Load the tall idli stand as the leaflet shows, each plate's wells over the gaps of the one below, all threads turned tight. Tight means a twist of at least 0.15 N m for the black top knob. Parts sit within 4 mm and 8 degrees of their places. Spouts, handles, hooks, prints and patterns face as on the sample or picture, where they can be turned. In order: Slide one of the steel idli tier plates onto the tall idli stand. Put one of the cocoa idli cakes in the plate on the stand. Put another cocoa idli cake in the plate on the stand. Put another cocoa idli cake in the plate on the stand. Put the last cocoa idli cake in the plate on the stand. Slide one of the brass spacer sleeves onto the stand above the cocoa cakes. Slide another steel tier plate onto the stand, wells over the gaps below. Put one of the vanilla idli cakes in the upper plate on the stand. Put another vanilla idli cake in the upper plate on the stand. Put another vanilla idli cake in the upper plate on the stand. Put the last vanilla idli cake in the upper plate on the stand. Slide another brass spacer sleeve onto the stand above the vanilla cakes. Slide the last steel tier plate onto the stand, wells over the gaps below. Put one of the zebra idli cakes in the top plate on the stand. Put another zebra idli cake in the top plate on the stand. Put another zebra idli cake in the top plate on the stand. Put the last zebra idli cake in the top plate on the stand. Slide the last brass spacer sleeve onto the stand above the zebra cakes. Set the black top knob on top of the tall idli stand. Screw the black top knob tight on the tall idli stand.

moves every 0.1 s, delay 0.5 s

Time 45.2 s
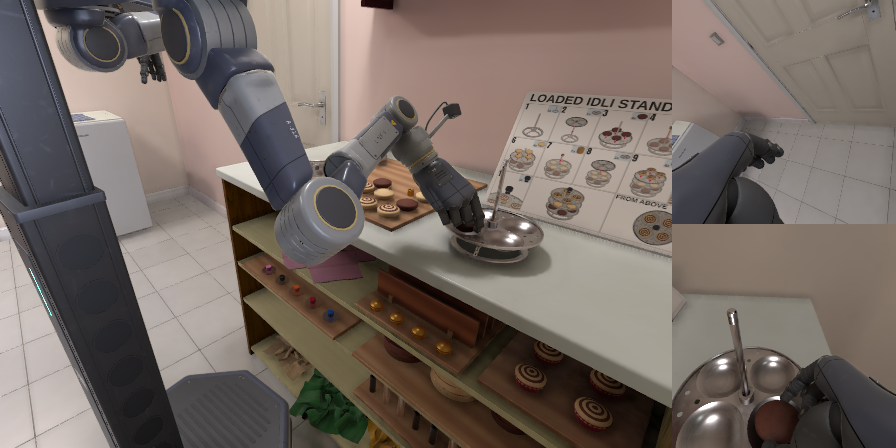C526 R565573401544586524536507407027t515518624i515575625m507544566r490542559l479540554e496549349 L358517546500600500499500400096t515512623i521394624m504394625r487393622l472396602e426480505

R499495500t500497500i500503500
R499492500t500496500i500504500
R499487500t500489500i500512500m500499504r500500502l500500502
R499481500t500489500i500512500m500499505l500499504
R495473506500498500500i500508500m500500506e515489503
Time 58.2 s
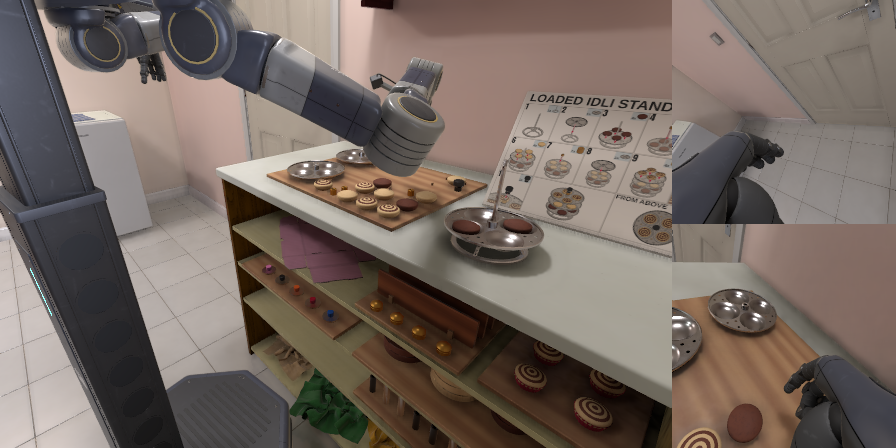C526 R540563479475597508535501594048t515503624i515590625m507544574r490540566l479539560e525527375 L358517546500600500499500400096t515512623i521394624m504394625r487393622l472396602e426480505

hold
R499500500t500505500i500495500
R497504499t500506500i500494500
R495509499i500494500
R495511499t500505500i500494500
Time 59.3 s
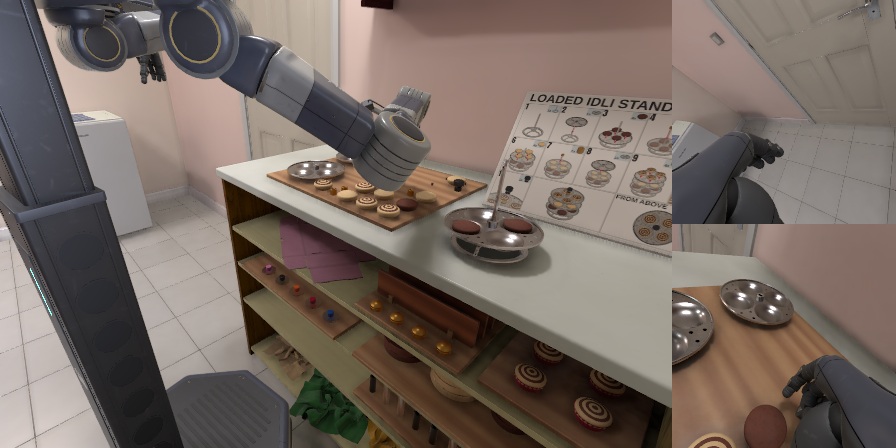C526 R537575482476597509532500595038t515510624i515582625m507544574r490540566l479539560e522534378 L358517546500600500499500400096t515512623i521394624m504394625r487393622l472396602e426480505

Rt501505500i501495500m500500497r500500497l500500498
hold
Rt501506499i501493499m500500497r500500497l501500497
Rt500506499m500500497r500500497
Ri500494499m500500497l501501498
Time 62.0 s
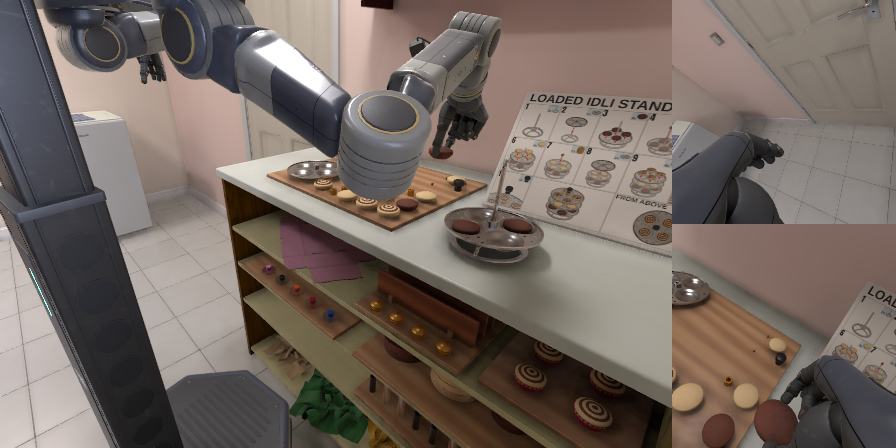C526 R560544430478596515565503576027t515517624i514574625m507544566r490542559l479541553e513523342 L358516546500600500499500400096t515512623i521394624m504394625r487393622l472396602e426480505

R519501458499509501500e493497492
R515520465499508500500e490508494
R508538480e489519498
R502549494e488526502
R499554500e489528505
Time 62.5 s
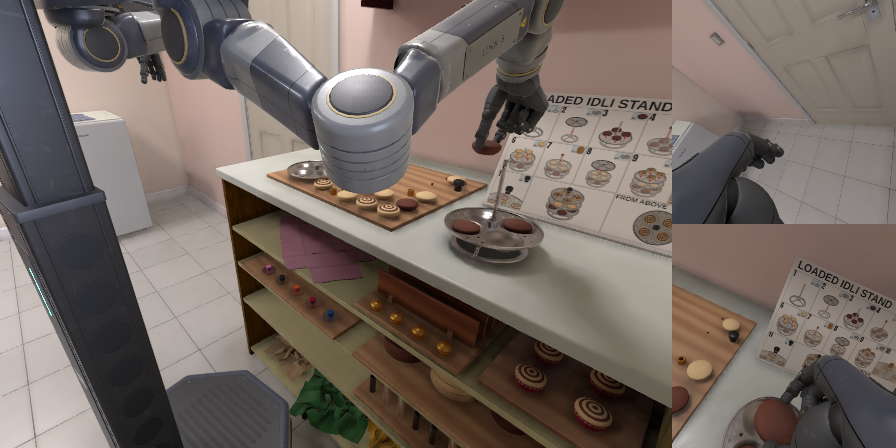C526 R572535404480596517579506561026t515517624i514573625m507544566r490542559l479541553e508517333 L358516546500600500499500400096t515512623i521394624m504394625r487393622l472396602e426480505

R499552500e489526506
R498543500e491521506
R498533500e493516506
R498523500e495511505
R499514500e497506503
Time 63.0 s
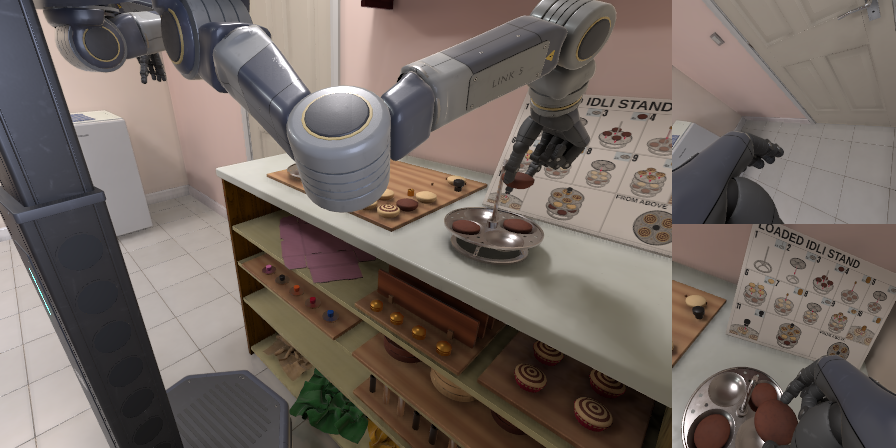C526 R579549389480596519585507553026t514517624i514573625m507544566r490542559l479541553e502523331 L358516546500600500499500400096t515512623i521394624m504394625r487393622l472396602e426480505

R499506500
hold
hold
hold
R499500499t500502500i501497500
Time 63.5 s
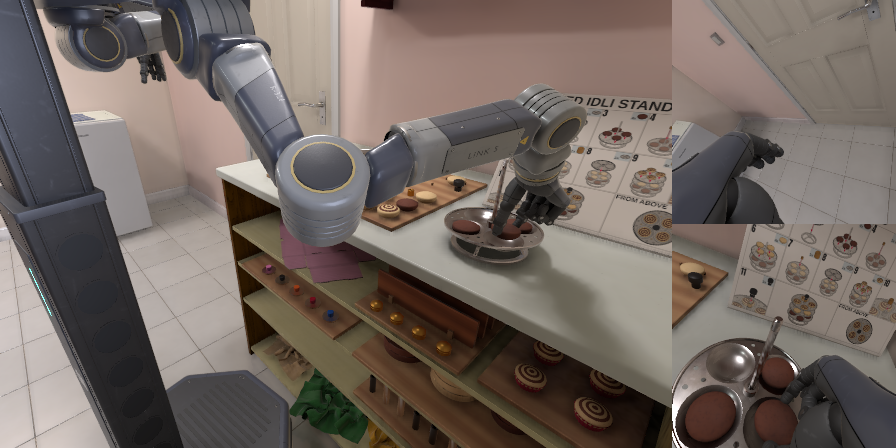C526 R579571389481596519585507553026t514517624i514573625m507544566r490542559l479541553e498533334 L358516546500600500499500400096t515512623i521394624m504394625r487393622l472396602e426480505

R499501499t500499500i500499500
R498499499t500498500i500502500
R498497500t500497500i500503500
R499495500t500497500i500504500
R499492499t500492500i500509500m500500502r500500502l500500502
R500487498t500490500i500513500m500500505r500498503
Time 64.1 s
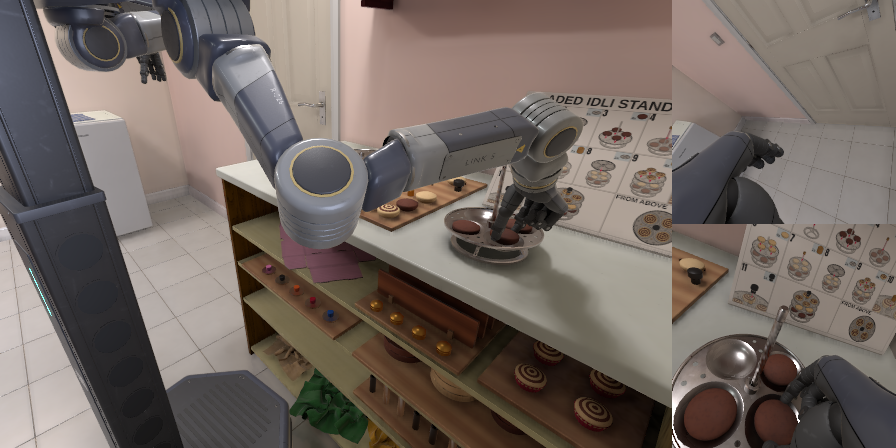C526 R579573389481596518585507553026t514517624i515573625m507544566r490542559l479541553e497534335 L358516546500600500499500400096t515512623i521394624m504394625r487393622l472396602e426480505

R502481497i500511500m500500506r500498504
R505471495t501495500m500500505r500498503l500500502
R505462494r500500502
R501456501498502500500r500500502l500500502e511476494
R494456512496504499500e510475494
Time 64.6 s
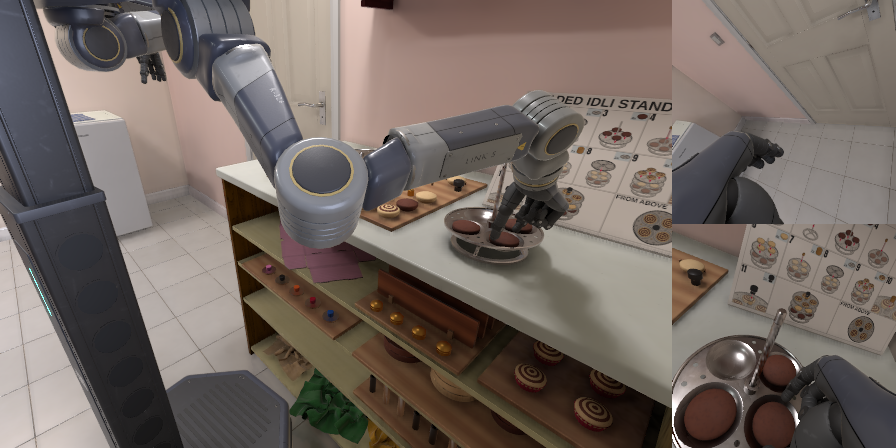C526 R579571389481596518585507553034t514512624i515579625m507544567r490542559l478541554e497534334 L358516546500600500499500400096t515512623i521394624m504394625r487393622l472396602e426480505

R484467527494506498500r500500502e508481497
R475479538492508497500m500500501l500499501e509486501
R472486543491508497500r500501501e513486505
R471487544491508497500e520483512
R471488544492509498500l501499501e525480518
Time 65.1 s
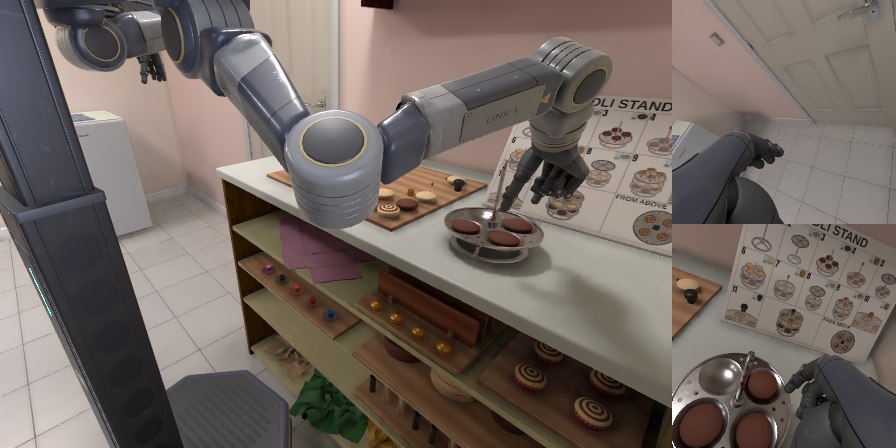C526 R582555387481597518586507551049t515503624i515590625m507544574r490540564l478541557e502525332 L358516546500600500499500400096t515512623i521394624m504394625r487393622l472396602e426480505

R472489543492509498500
R472491544491509497500
R471495544490510497500
R472503543489511497500e532480553
R473511541488511496500
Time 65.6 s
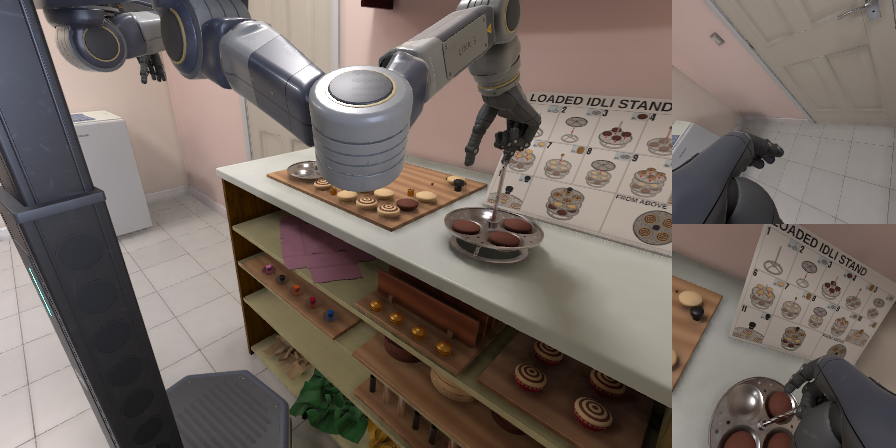C526 R570543407488599505592509538049t515503624i515590625m507543574r490540566l478540558e509516334 L358516546500600500499500400096t515512623i521394624m504394625r487393622l472396602e426480505

R476520536488511496500e521485561
R480529531488512496500e514481561
R485537523488512496500e508480558
R489543517489511496500e503490552
R493544511490510497500e499509543
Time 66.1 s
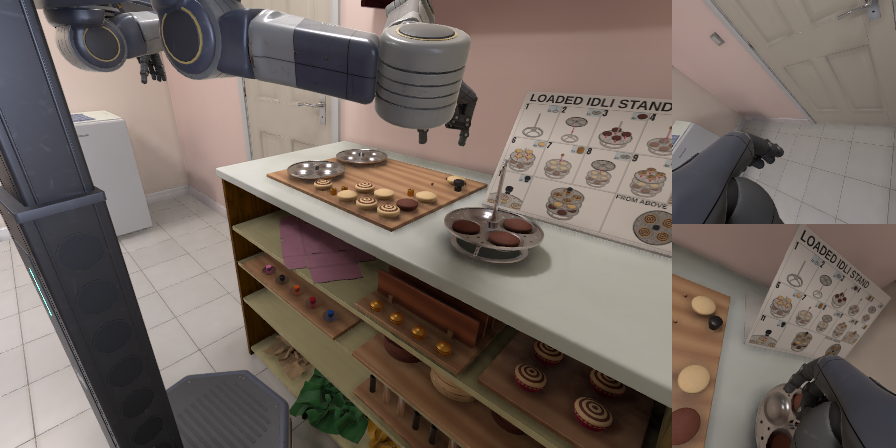C526 R557540428492599490597510521049t515503624i515590625m507544574r490540566l479539559e526505355 L358516546500600500499500400096t515512623i521394624m504394625r487393622l472396602e426480505

R496540506492508498500e496520534
R498531502495505498500e496518521
R499520500497503499500
R499509499
hold
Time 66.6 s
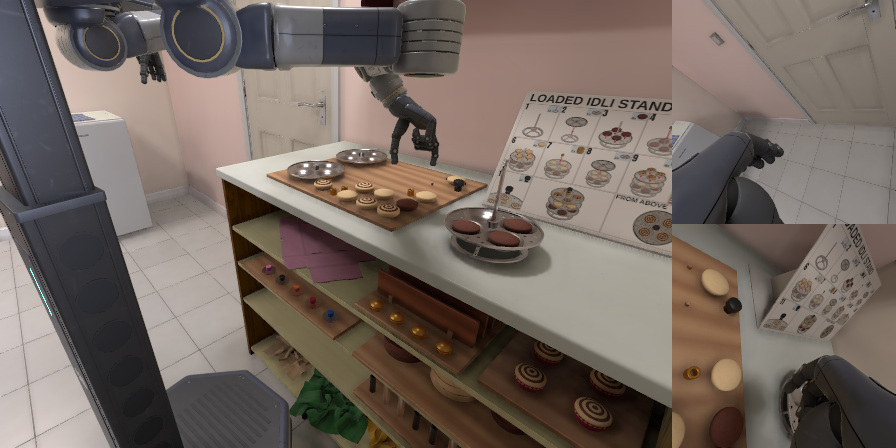C526 R546558445495594467600504495049t515503624i515590625m507544574r490540566l479539559e533497386 L358517546500600500499500400096t515512623i521394624m504394625r487393622l472396602e426480505

R499499499500500499500
hold
R499500499500500500500
hold
hold
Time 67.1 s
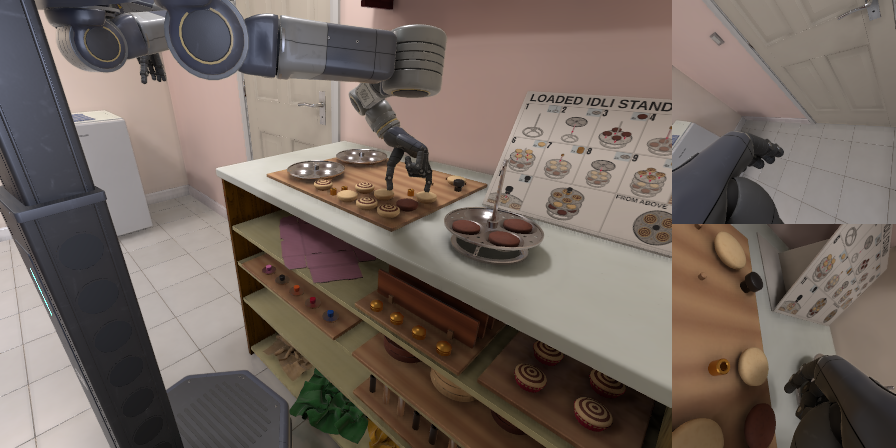C526 R546572447494591458599500486049t515503624i515590625m507544574r490540566l479539559e532504397 L358517546500600500499500400096t515512623i521394624m504394625r487393622l472396602e426480505

hold
R500500499
hold
hold
hold
R499503497t500507500i501494500
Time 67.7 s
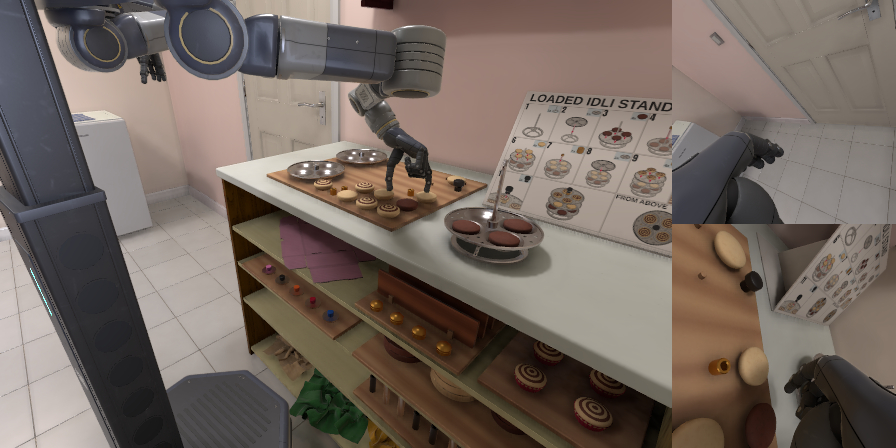C526 R546572447494591458599500485049t515503624i515590625m507544574r490540566l479539559e532504397 L358517546500600500499500400096t515512623i521394624m504394625r487393622l472396602e426480505

R499508495
R498511494i500494500
R498512494t500505500i500494500
R498511494t500505500i500494500
R499509495i500495500
R499505497t500504500i500495500
Rt500503500i500495500
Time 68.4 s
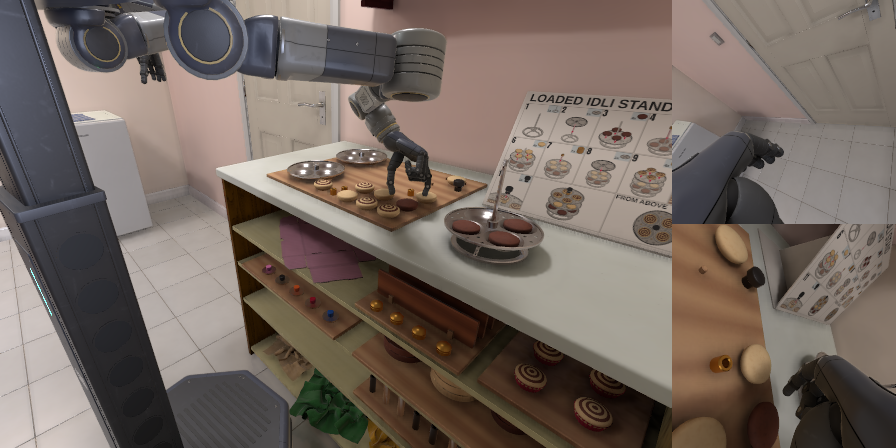C526 R546575446494591458599500485040t515509624i515585625m507544574r490540566l479539559e532505396 L358517546500600500499500400096t515512623i521394624m504394625r487393622l472396602e426480505

R499500499t500500501i500499500
Rt500505500i500496500m500500498r500500498l500500499
Rm500500497r500500497l500500497
Rt501507499i501494499m500500497r500500497
Ri501494499m500500497r500500497l501500498
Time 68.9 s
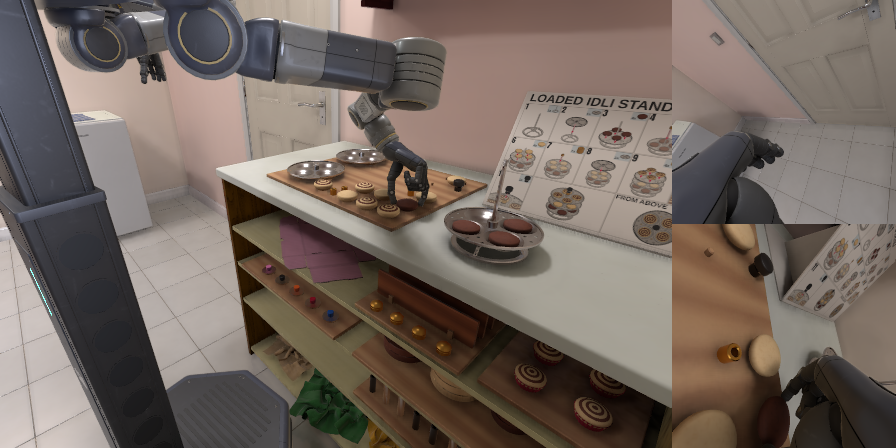C526 R545580444494591458599500485031t515514624i515577625m507544574r490540566l479539559e531508395 L358517546500600500499500400096t515512623i521394624m504394625r487393622l472396602e426480505

Ri501494499m500500497r500500497l501501498
Rm500500497r500500497
R499498499m500500497r500501498l500501498
R500491499
R500482499e502488500
R502471497e503478499
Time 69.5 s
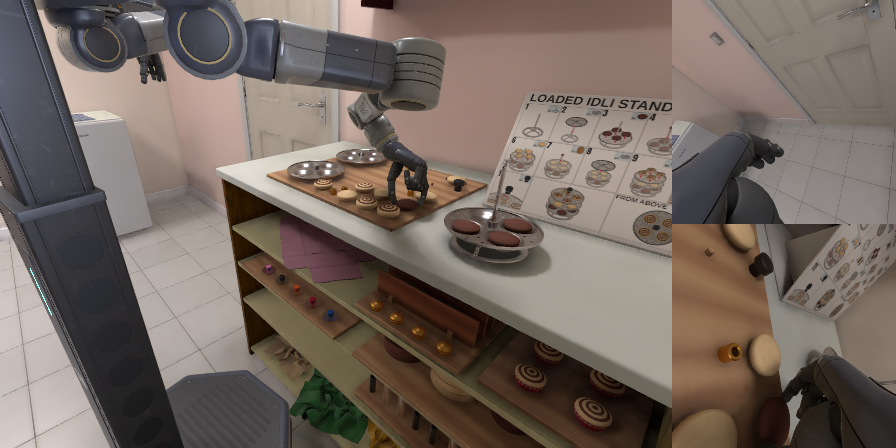C526 R545580443494591458599500485029t515515624i515576625m507544570r490540562l479539556e531508395 L358517546500600500499500400096t515512623i521394624m504394625r487393622l472396602e426480505

R507463493e504466493
R518467484500498501500e504468482
R528476475500495503500e502476469
R535486469500494503500e500483464
R538493467500494502500
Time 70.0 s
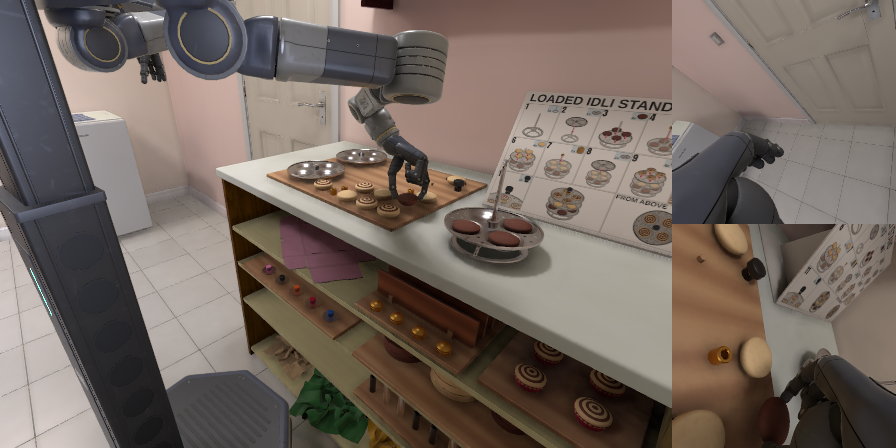C526 R545575443494591458599500486028t515516624i516575625m507544567r490541560l479541554e532506394 L358517546500600500499500400096t515512623i521394624m504394625r487393622l472396602e426480505

R539497466500494502500
R539499467500494502500
R536505470501494502500
R530513474501495501500
R517520484
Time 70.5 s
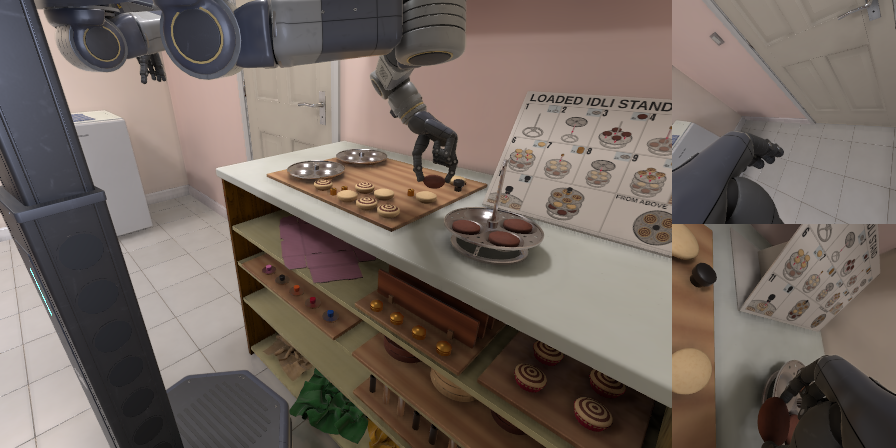C526 R559561432494590458600503493027t515516624i516574625m507544567r490541560l479541554e533491381 L358517546500600500499500400096t515512623i521394624m504394625r487393622l472396602e426480505

R504523494500499500500
R499519500
R499512501
R498506500
R498501499
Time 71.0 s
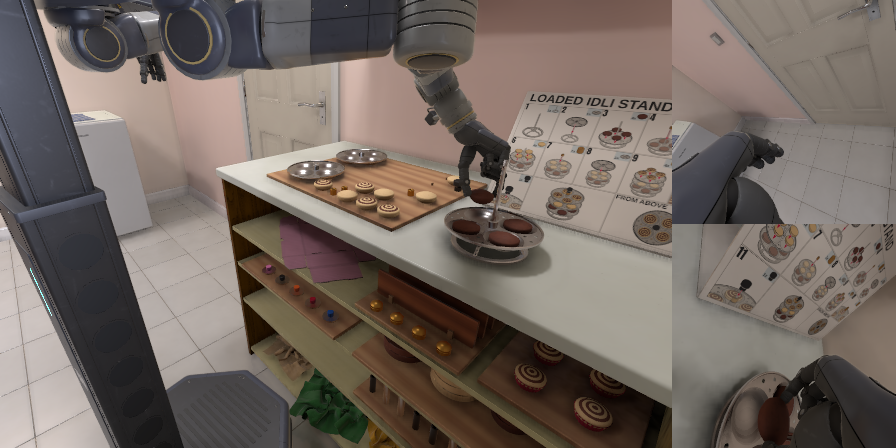C526 R578565415495590458600507502027t515516624i516574625m507544567r490541560l479541554e530492365 L358516546500600500499500400096t515512623i521394624m504394625r487393622l472396602e426480505

hold
hold
hold
hold
hold
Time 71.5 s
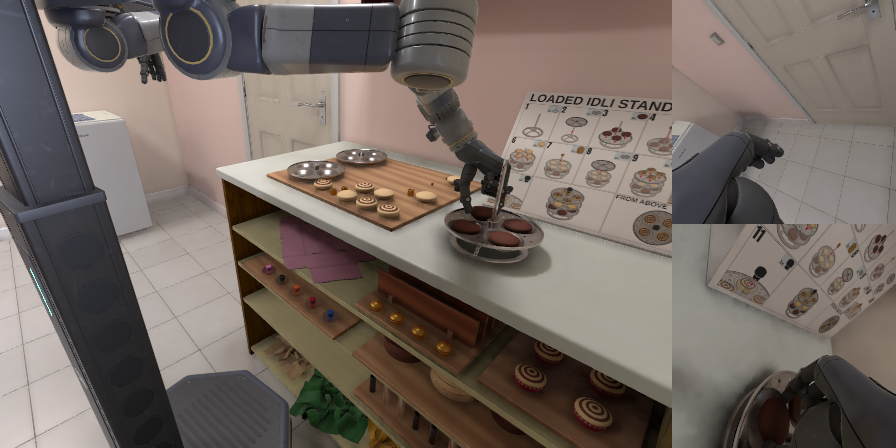C526 R578573415495590457600507503027t515517624i516574625m507544567r490541560l479541554e530498365 L358517546500600500499500400096t515512623i521394624m504394625r487393622l472396602e426480505

R499498501
Rt501506500r500501499
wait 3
R498501499t500502500i500497500
Rt500499500i500499500
Rt500498500i500501500
R499498499t500497500i500503500
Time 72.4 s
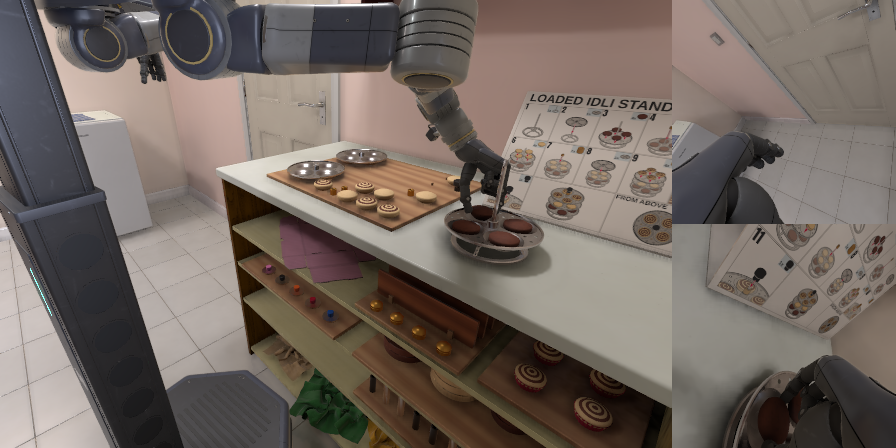C526 R578573415495590458600507503026t516517624i516574625m507544567r490542559l479541554e530498365 L358517546500600500499500400096t515512623i521394624m504394625r487393622l472396602e426480505

R499495499t500497500i500504500
R499492499m500500501r500500501l500500501
R499486499i500502500m500500504r500498503l500500502e501490501
R498480500i500502500m500500505r500499505l500500503
R492473504501499501500m500500505r500499505l500500502
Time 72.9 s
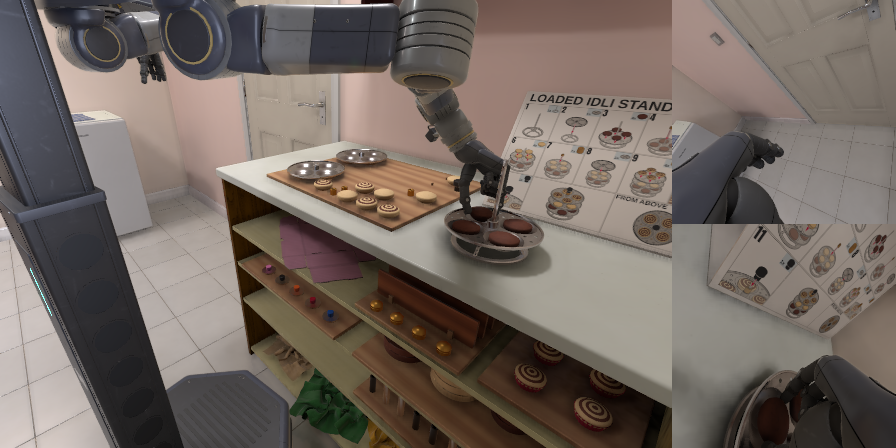C526 R578573415495590458600507503028t516516625i515575625m507544567r490542559l479541554e530498365 L358517546500600500499500400096t515512623i521394624m504394625r487393622l472396602e426480505

R485469509503496502500r500500502l500500502
R477478513506492504500m500500502r500500502
R471490517509488506500e495495486
R467498520511487507500l500499501
R465501522511487507500l501499502
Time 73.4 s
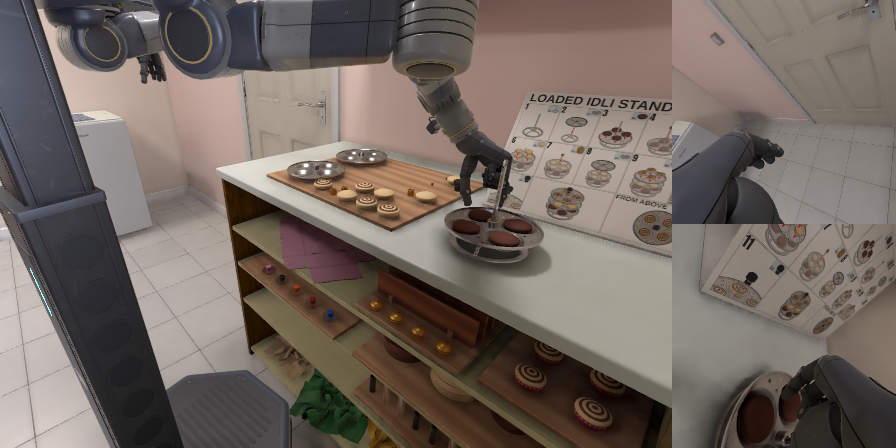C526 R578567415495590458600507503033t516513625i515579625m507543570r490540562l478541556e530494364 L358516546500600500499500400096t515512623i521394624m504394625r487393622l472396602e426480505

R464502523510487507500
R464502523510486507500e497510491
R464502523511486508500e498509493
R464502522511487508500t499500500e497513493
R464502522511487507500e498514497
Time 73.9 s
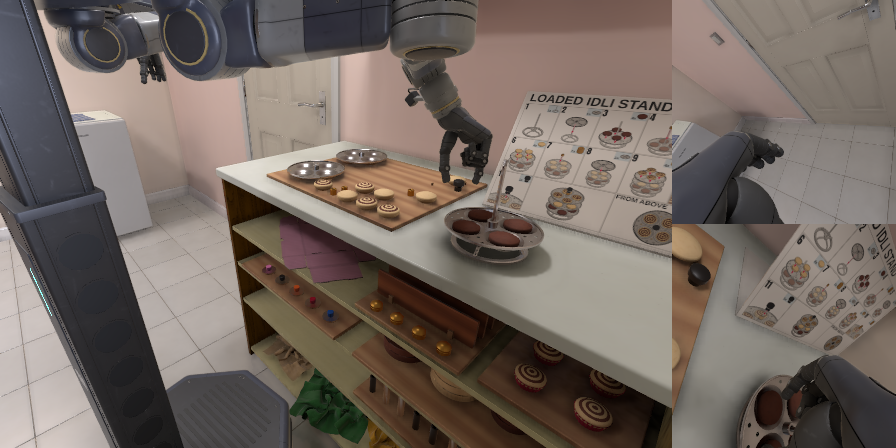C526 R566559424494595469597513521034t516513625i515580625m507543574r490540566l478540558e528490358 L358517546500600500499500400096t515512623i521394624m504394625r487393622l472396602e426480505

R465503522511487507500e498515498
R465503523511486507500e498518499
R465502523511486507500e498519500
R464503522511487507500e498520501
R465503523511487507500e499519504
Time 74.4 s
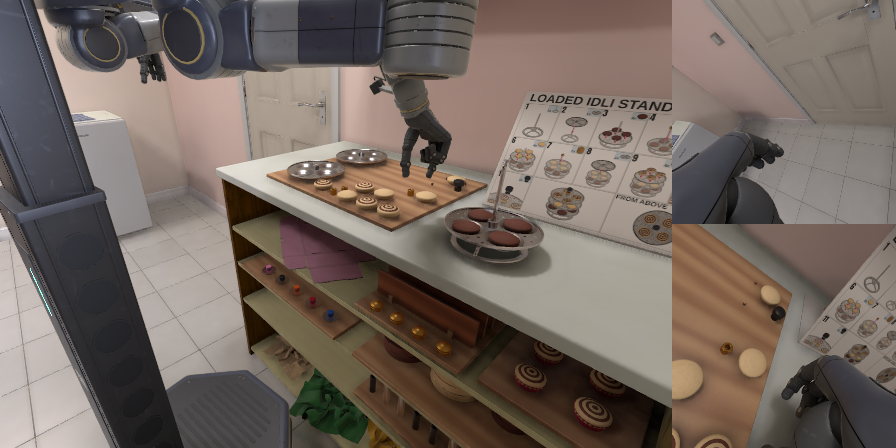C526 R546560438486598486586519548034t515513625i515580625m507543574r490540566l479539559e526496353 L358516546500600500499500400096t515512623i521394624m504394625r487393622l472396602e426480505

R465503523511487507500e499520506
R465503522511486507500e498521507
R469506520510486507500
R474511517510487507500
R480517513510488507500
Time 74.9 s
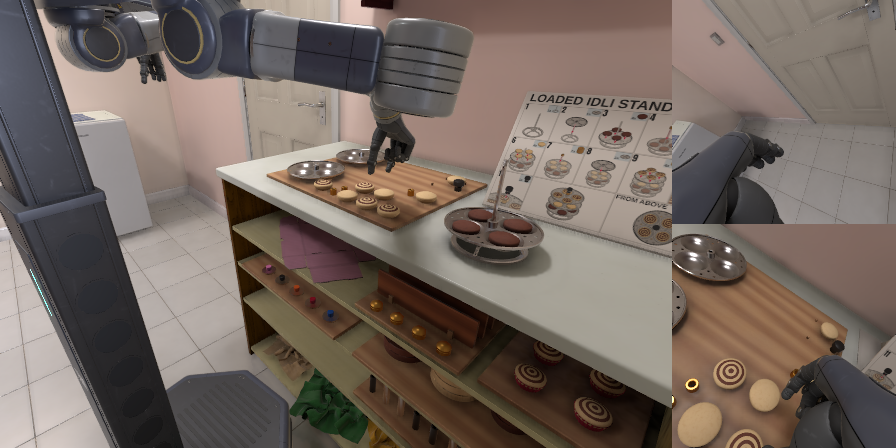C526 R527562451476597501568516572034t515513625i515580625m507543574r490540566l479539559e525506352 L358517546500600500499500400096t515512623i521394624m504394625r487393622l472396602e426480505

R486521508509489506500
R492519504507492505500
R497514501505495503500e494512499
R499507500503497501500e497506500
R499502499e499502501
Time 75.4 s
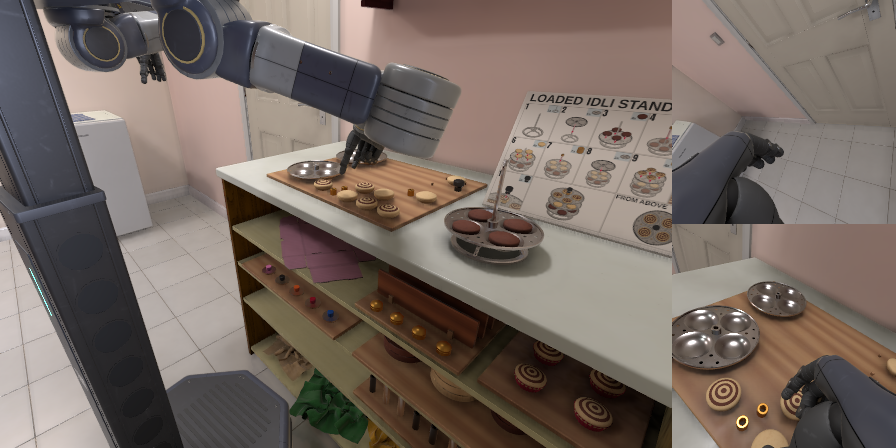C526 R509565464461592511545508589034t515513625i515580625m507543574r490540566l479539559e523517355 L358517546500600500499500400096t515512623i521394624m504394625r487393622l472396602e426480505

hold
hold
hold
hold
R499500499
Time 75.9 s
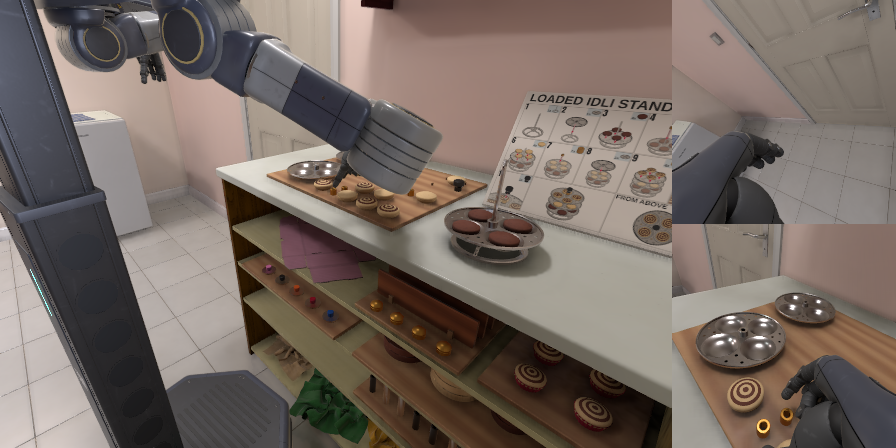C526 R505574467453587516532500595034t515513625i515580625m507543574r490540566l479539560e519527355 L358517546500600500499500400096t515512623i521394624m504394625r487393622l472396602e426480505

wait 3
R497503499t500508500i499492501
R496506500t501502500i500498501
R495507500t500506499i500494499m500500498r500500498l500500498
R494507501t500504500i500494500m500500501r499500500l500499500
R494507501
R495508500t500503500i500497500r500500501l500500501
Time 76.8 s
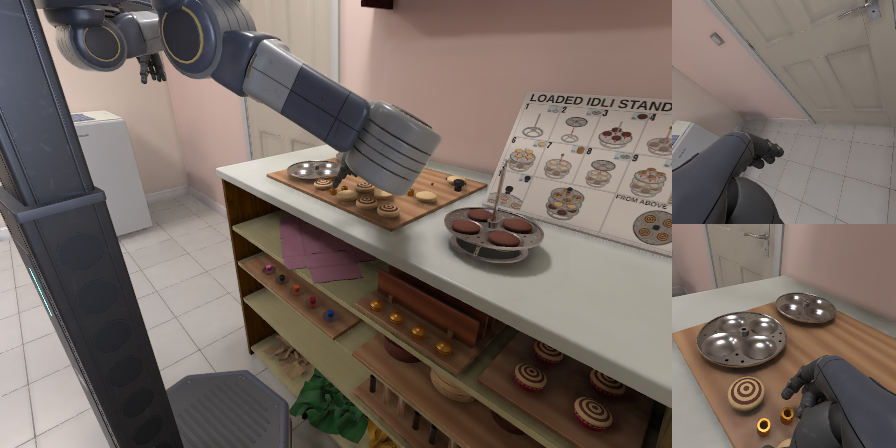C526 R505574467453587516532500595034t515513625i515580625m507543574r490540566l479539560e519527355 L358517546500600500499500400096t515512623i521394624m504394625r487393622l472396602e426480505

R495507500t500501500i500497500
R495506500t500505499i500494499m500500498r500500499l500500499
R496504500t500503500i500500499m499500500r499500500l501500500
Rt500502500i500502500r500500501l500500501
Rm500500501r500500501l500500501
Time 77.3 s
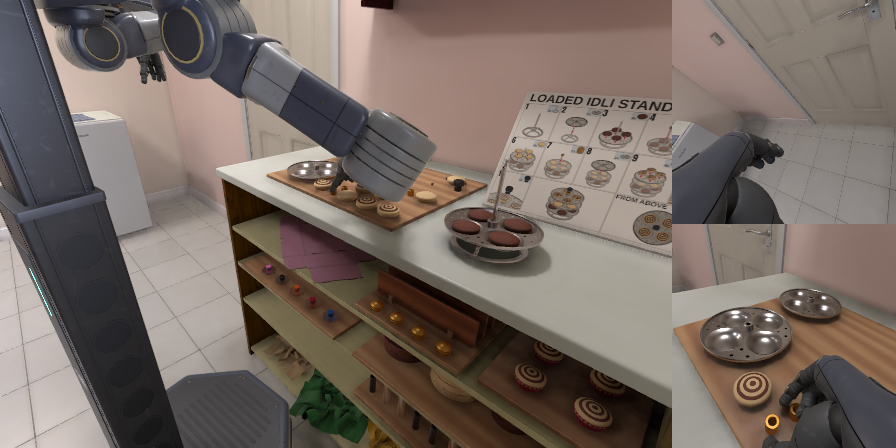C526 R502578467453587516532500595021t515521625i515570626m507543574r490540566l479539559e518529356 L358517546500600500499500400096t515512623i521394624m504394625r487393622l472396602e426480505

hold
Rt500503500i500496500
Rt500505500i500495500
R500500499i500495500
Rt500504500i500495500
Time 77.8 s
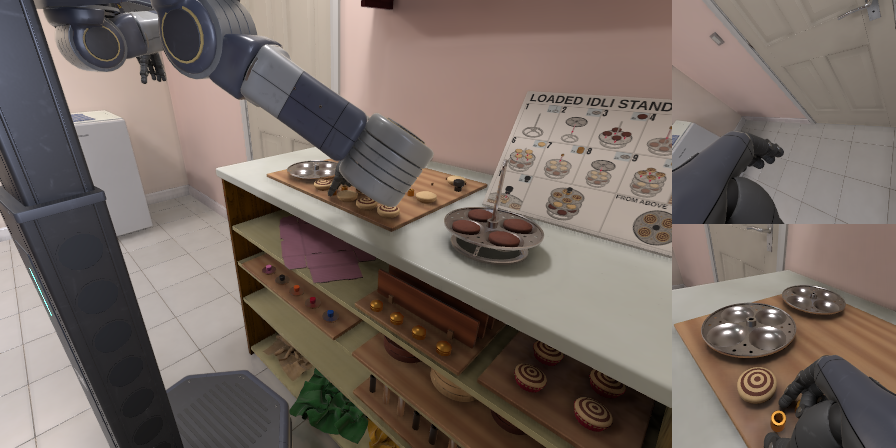C526 R501581468453587516532500595017t515524624i515570625m506543574r490540567l479539560e517531356 L358517546500600500499500400096t515512623i521394624m504394625r487393622l472396602e426480505

Rt499504500i500495500
Rt500504500i501494500
Rt500504500i501494500
Rt500501500i500498500
Rt500505499i500495498m500500499r500500499l500500499
Rt501510497i501491496m500500497r500500497l501500497
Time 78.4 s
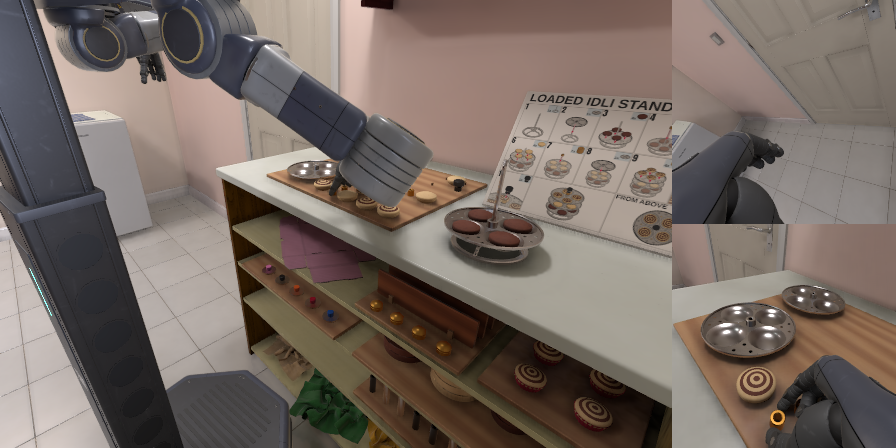C526 R501581468453587516532500595008t515530624i515563626m507543574r490540567l479539560e517531356 L358517546500600500499500400096t515512623i521394624m504394625r487393622l472396602e426480505

R499498500t501512496i502489496
R499491500m500500497r500500497l501501497
R499482499t501512497i502489497m500500497r500500497l501500497
R501470497m500500497r500500497l501500498e508484499
R505460495i502488496m500500497r500500497l500500498e510478496
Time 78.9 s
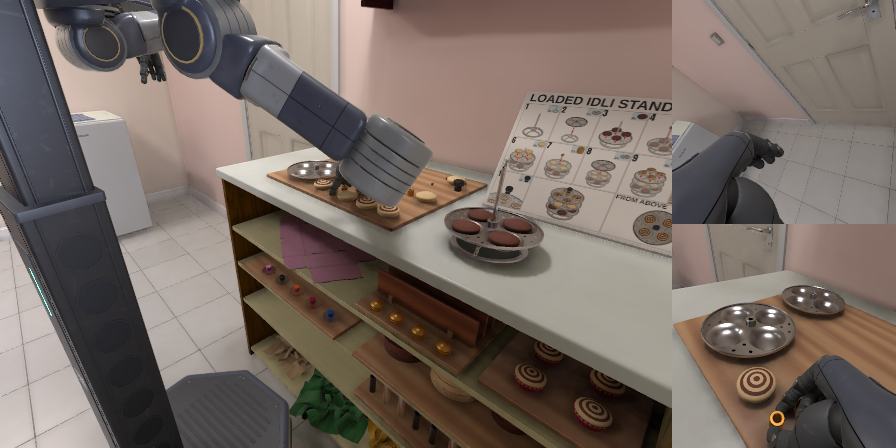C526 R501581468453587516532500595005t515532625i516559626m507543574r490540566l478539559e517531356 L358517546500600500499500400096t515512623i521394624m504394625r487393622l472396602e426480505

R512457488500501500500
R521459481m500500497r500501497l500500498
R529467475500502501500
R535476470500502501500t502512496m500500497r500501498l500501498e490490477
R538483468500502500500e489493478
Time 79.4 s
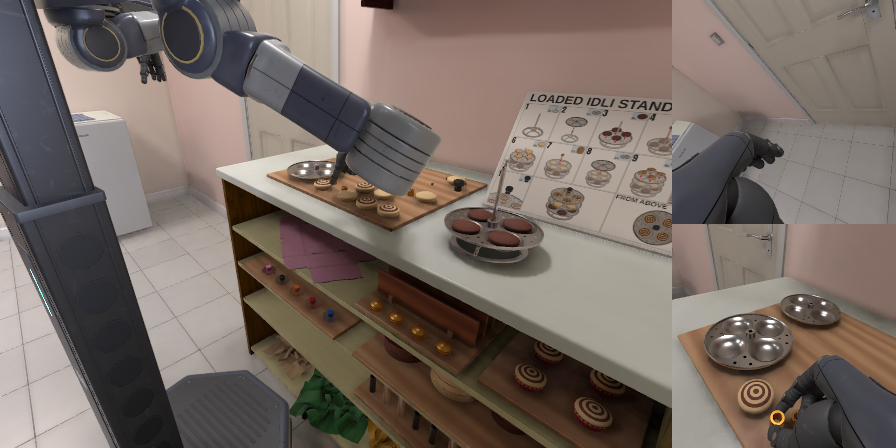C526 R502571467453587516532500595003t515533624i516559626m507544569r490540561l479539555e519527355 L358517546500600500499500400096t515512623i521394624m504394625r487393622l472396602e426480505

R539486467500502500500e489495481
R539486467500503500500m500501498r500501499l500501499e490496485
R538486467500503500500e492495488
R538487467500502500500e495495492
R538487467500502500500t502511497r499501499e498493495
